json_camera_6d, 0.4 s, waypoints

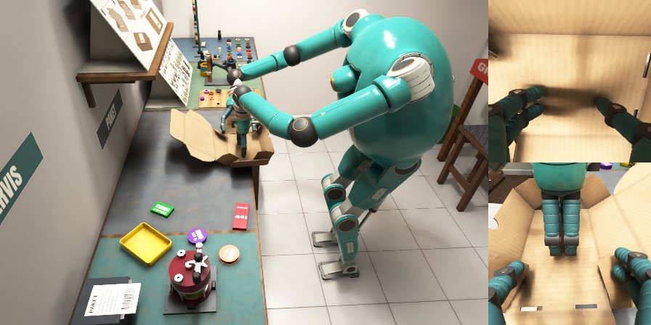R -23 -140 1411, 7 97 -25, -99 4 -12, 109, tips 0 -65 146, 12 62 147, -12 61 147. L -6 -59 1363, 0 77 64, 9 64 -76, 64, tips 0 41 145, 12 -39 146, -12 -39 146. Base. Camera 838, 0 -77 -63
{"right": {"position": [-0.023, -0.140, 1.411], "rotation": [0.110, -0.257, -0.960, -0.992, 0.038, -0.124], "gripper": 0.109, "thumb": [0.000, -0.065, 0.146], "index": [0.012, 0.062, 0.147], "middle": [-0.012, 0.061, 0.147]}, "left": {"position": [-0.006, -0.059, 1.363], "rotation": [0.996, -0.057, 0.072, 0.092, 0.638, -0.765], "gripper": 0.064, "thumb": [0.000, 0.041, 0.145], "index": [0.012, -0.039, 0.146], "middle": [-0.012, -0.039, 0.146]}, "base": [0.000, 0.000, 0.000]}

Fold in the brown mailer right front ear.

{"right": {"position": [-0.030, -0.172, 1.451], "rotation": [0.109, -0.257, -0.960, -0.992, 0.039, -0.123], "gripper": 0.116, "thumb": [0.000, -0.067, 0.146], "index": [0.012, 0.065, 0.147], "middle": [-0.012, 0.066, 0.147]}, "left": {"position": [-0.004, -0.053, 1.367], "rotation": [0.996, -0.061, 0.069, 0.092, 0.636, -0.766], "gripper": 0.068, "thumb": [0.000, 0.044, 0.145], "index": [0.012, -0.042, 0.146], "middle": [-0.012, -0.041, 0.147]}, "base": [0.000, 0.000, 0.000]}
